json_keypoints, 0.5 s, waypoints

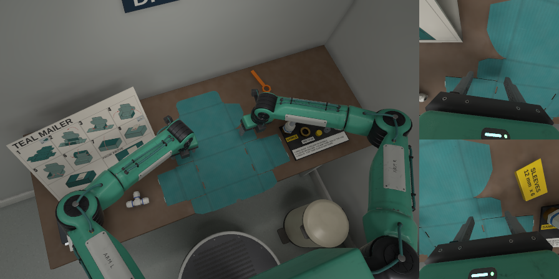R 602 -235 60, 0 6 -100, 0 -100 -6, 72. L 604 52 55, 0 -4 -100, -1 -100 4, 72. Base. Camera 270 161 1163, 30 -19 -94, -36 -93 8
{"right": {"points": [602.1, -241.9, 179.8, 602.7, -189.1, 62.7, 602.3, -280.8, 57.4]}, "left": {"points": [604.3, 57.1, 174.8, 603.6, 5.9, 56.9, 604.0, 98.0, 52.9]}, "base": [0.0, 0.0, 0.000]}

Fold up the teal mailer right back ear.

{"right": {"points": [600.1, -246.1, 138.3, 600.7, -193.4, 21.1, 600.4, -285.0, 15.8]}, "left": {"points": [604.1, 59.1, 137.7, 603.2, 7.9, 19.8, 603.7, 100.0, 15.8]}}
